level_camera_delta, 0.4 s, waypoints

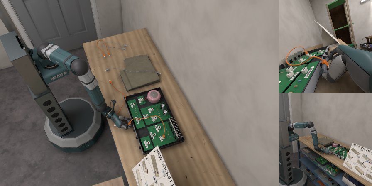R -58 1392 666, 91 42 -1, 8 -21 -97, 2, tips 19 35 105, 19 59 109, 6 45 63. Base. Camera 1410, 0 83 55, 100 0 0

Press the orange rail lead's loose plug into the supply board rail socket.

R497456499500500500498t501516492i504479486m500500500 B500500500
